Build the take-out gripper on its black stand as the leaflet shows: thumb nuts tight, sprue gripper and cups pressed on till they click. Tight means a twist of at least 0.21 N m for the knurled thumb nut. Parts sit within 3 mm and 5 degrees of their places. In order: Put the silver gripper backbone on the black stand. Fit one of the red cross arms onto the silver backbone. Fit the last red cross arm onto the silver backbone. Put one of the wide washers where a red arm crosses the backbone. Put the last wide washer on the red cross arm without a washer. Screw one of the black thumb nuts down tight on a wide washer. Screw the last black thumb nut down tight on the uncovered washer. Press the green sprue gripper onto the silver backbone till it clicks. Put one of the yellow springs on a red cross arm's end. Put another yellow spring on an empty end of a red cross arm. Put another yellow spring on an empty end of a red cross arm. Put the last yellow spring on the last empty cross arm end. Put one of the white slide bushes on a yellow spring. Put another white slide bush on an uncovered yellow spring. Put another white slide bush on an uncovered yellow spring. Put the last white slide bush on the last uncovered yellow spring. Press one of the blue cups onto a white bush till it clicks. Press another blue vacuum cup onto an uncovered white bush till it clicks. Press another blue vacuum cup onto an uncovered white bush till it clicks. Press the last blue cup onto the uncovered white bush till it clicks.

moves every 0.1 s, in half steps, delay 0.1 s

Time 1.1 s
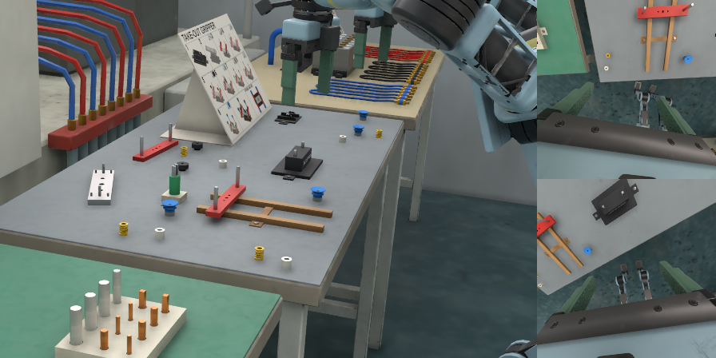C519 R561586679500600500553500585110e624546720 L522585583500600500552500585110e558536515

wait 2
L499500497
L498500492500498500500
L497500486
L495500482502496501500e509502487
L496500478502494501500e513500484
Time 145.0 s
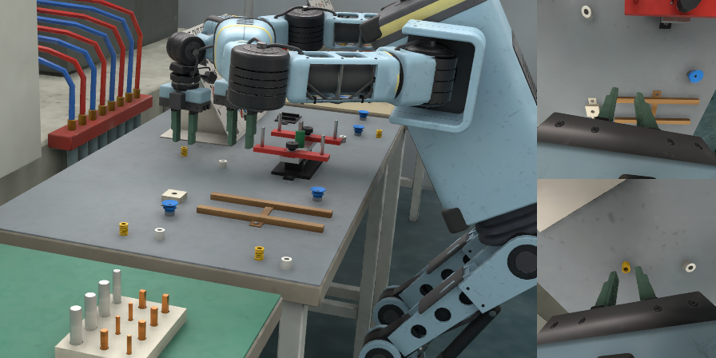C519 R461644709501600500590499457030e528580744 L492629650500600500590500455030e502576576

L435522413500494500500
L433520412499494502500
L433522412499496502500
L433522412499496502500e529500464
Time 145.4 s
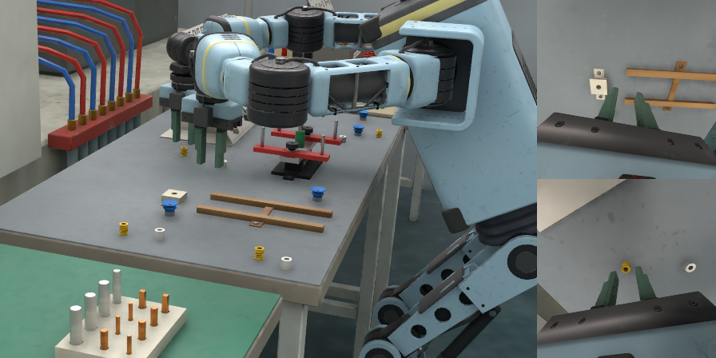C519 R461644709501600500590499457030e528580744 L476634629500600500591500459030e512580560

L433522412499496502500
L433520412500496500500
L435520413500496500500
L433522412499494502500
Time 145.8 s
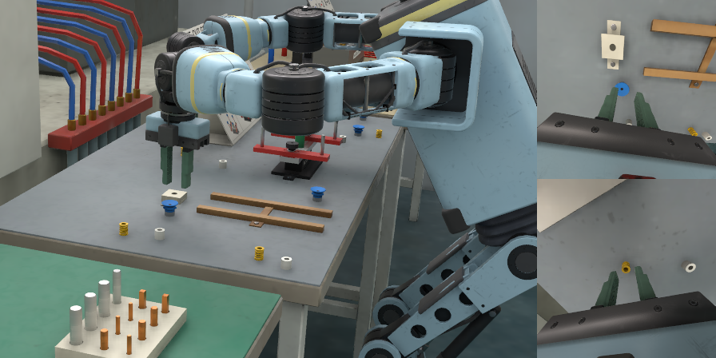C519 R461644709501600500590499457030e528581744 L462639610500600501592500462030e516581555

L435522413
L437520417499496502500e499502502
L445520427e493500507
L457516445
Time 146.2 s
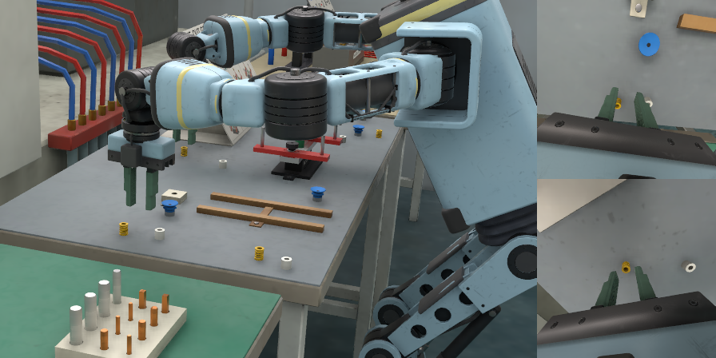C519 R461644709501600500590499457030e528580744 L450643594500600500593500464030e517582554

L471512464
L485506483
hold
hold
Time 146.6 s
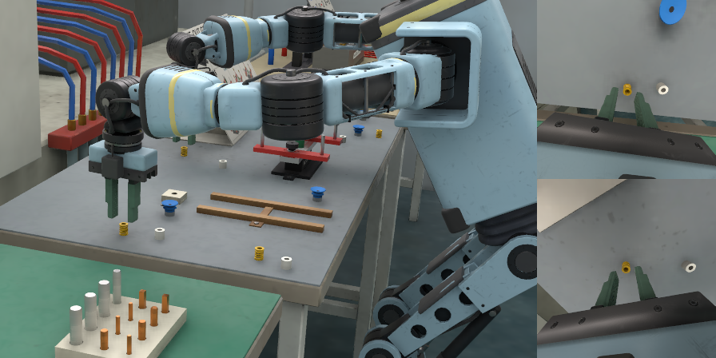C519 R461645709501600500590499457030e528580744 L445645587500600500593500464030e515582556

hold
R499512502
R501524503
R502530501501500503500
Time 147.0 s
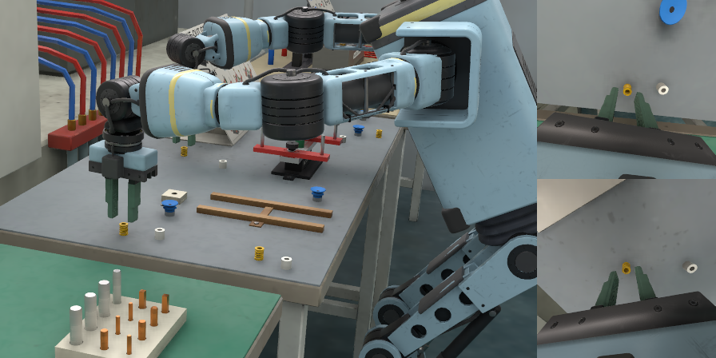C519 R461646709501600500590499457030e528581744 L445645587500600500593501464030e515582556

R500524500
R500516500500500500500
R500508500
hold
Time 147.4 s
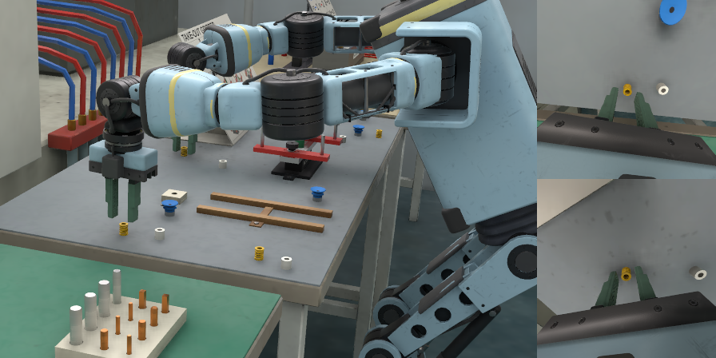C519 R461651709500600500590500457030e528584744 L445645587500600500593501464030e516582556

hold
R500500500500500500479
hold
hold
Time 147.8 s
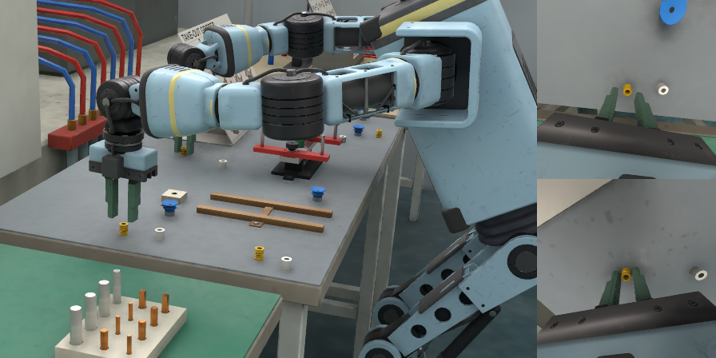C519 R461651709500600500590500457015e528584744 L445645587499600500593501464030e516582556

hold
R502488501
R506466502500500500494
R522450507
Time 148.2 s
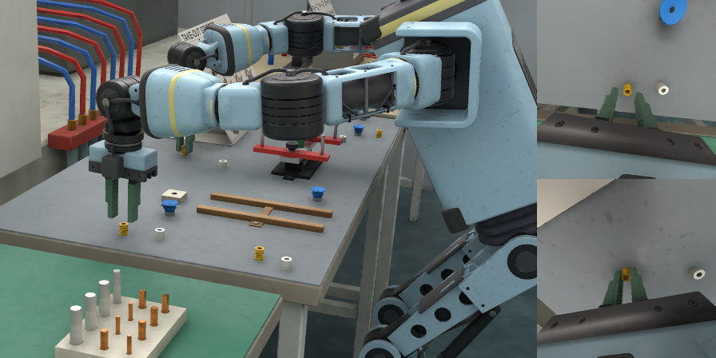C519 R461649709500600500590500457014e528583744 L445645587500600500593500464030e516582556

R550450514
R572452519
R584454522
R590458524e534458583
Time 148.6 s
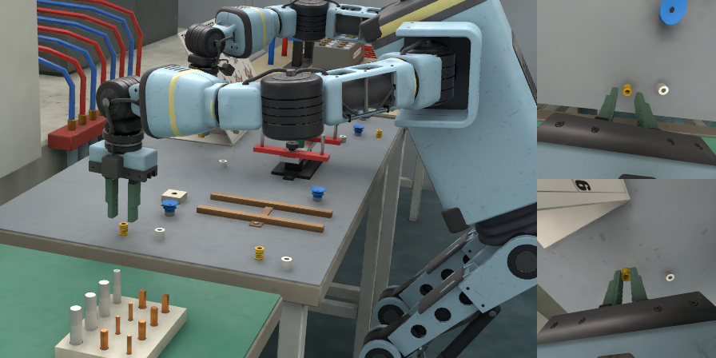C519 R472638712499600500590501457014e531575758 L445645587500600500593500464030e515582556

R593460523499500497500
R593460523
R593458523
R591460522
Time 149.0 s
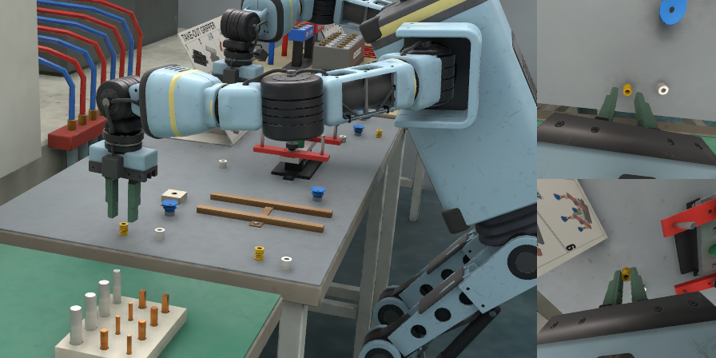C519 R492629717499600500590501457014e539567775 L445645587500600500593501464030e516582556

R587464522
R579472522
R564484516e533482534
R545494511
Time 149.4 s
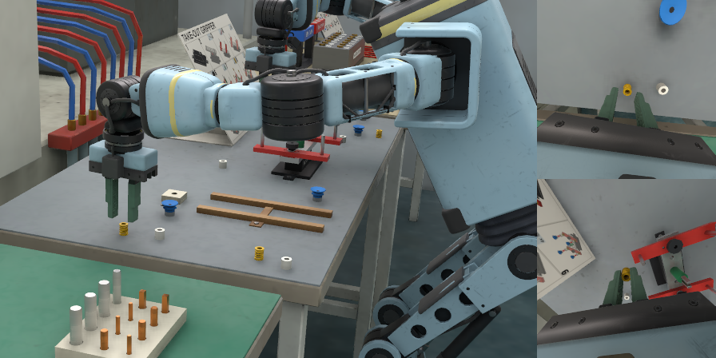C519 R510623721499600500590501457014e548563787 L445645587500600500593501464030e516582556

R523498506
R509500501
R503500499
hold
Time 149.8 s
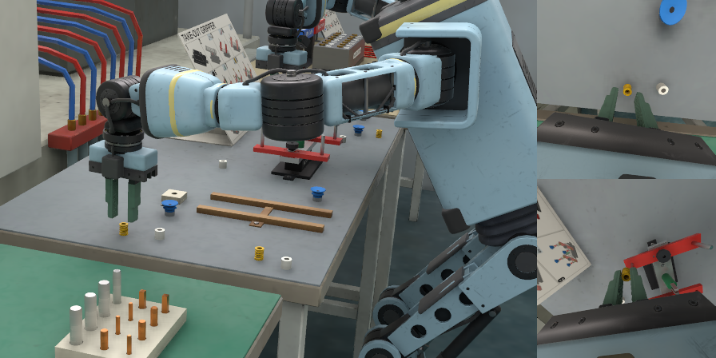C519 R515622722500600500590500457014e551561790 L445645587500600500593500464030e516583556

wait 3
R501502491
R505502482
R506502480
R504504483
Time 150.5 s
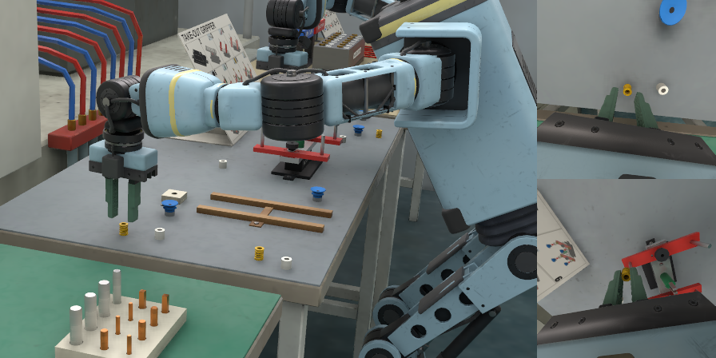C519 R515622721500600500590500457014e550561789 L445645587500600500593500464030e516582556

R501506491
R501508498
R501510503
R502510504
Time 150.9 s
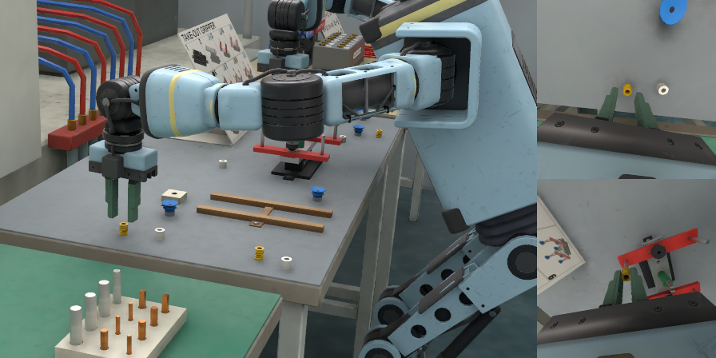C519 R516624718500600500590500457014e549562787 L445645587500600500593500464030e516583556

R502510501
R500510500
hold
R500502500
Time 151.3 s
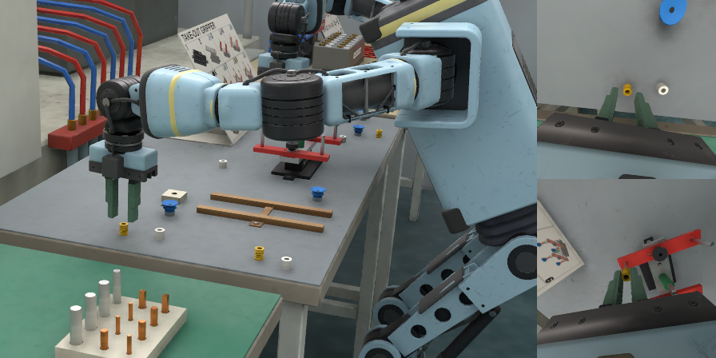C519 R516626719500600500590500457014e549563788 L445645587500600500593501464030e516583556

hold
hold
R500520500 L502512501
R500540500 L502524501
R500544500 L502528501
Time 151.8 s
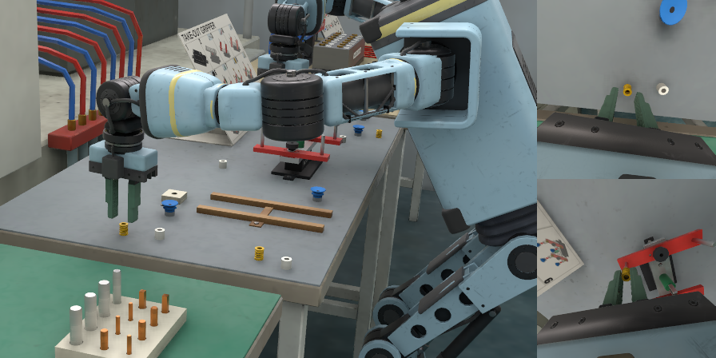C519 R516628719500600500590500457014e549564788 L445646587499600500593501465030e516583556

R500536500 L502524501
R500522500 L501514498
R500510500 L501506498
L500502500
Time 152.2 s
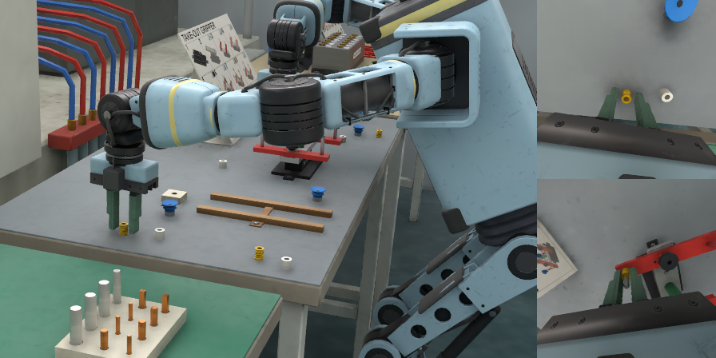C519 R516635719500600500590500457014e548568788 L446651587500600500593500464030e515585556

hold
R500502500500500500513 L500502500500500500479
hold
L500500500
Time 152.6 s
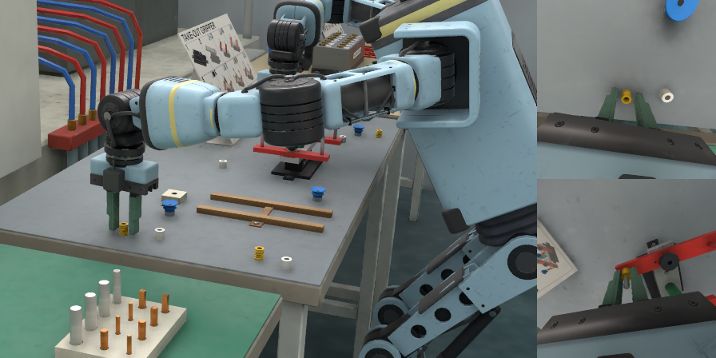C519 R516636719499600500590501457027e548568787 L446651587500600500593500464022e516585556

hold
R500496500 L499494502
R500474500 L501474506500500500494
R501448503500500500503e508466503 L505454518e501496498
